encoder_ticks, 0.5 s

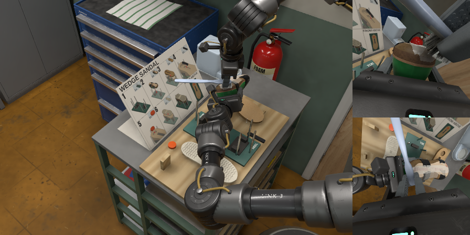R joints 116 2 -116 86 -72 23 -37, 557 -69 351, 7 -11 -99, 48 -87 12, 17. L joints 59 19 -81 92 -16 -4 -95, 554 -118 258, 24 -93 -28, -85 -34 39, 74. Torso joints 877. Base. Camera 251 726 1096, 36 -56 -74, -85 -53 0
3368,2066,724,3032,1228,2309,1632,17,2718,2269,1124,3099,1870,2006,964,74,877,0,0,2048

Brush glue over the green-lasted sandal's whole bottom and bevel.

3349,2216,765,3294,1331,2037,1845,0,2687,2271,1132,3081,1915,2052,935,65,876,0,0,2048
